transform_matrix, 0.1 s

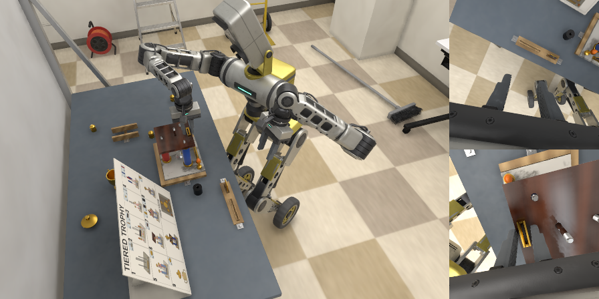R 357 -88 164, 1 0 -100, 87 -50 0, 23. L 333 287 293, 28 -9 -95, -29 -96 0, 42. Base. Camera 943 733 1106, -47 -49 -73, -69 72 -4
right matrix: 0.502 0.865 0.006 0.357 0.865 -0.502 0.002 -0.088 0.004 0.004 -1.000 0.164; gripper: 0.023
left matrix: 0.912 -0.294 0.285 0.333 -0.281 -0.956 -0.086 0.287 0.298 -0.001 -0.955 0.293; gripper: 0.042
base: 0.000 0.000 0.000

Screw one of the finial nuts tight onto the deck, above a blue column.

right matrix: 0.487 0.874 0.006 0.356 0.874 -0.487 0.002 -0.093 0.004 0.004 -1.000 0.186; gripper: 0.047
left matrix: 0.912 -0.294 0.285 0.334 -0.281 -0.956 -0.086 0.287 0.298 -0.001 -0.955 0.293
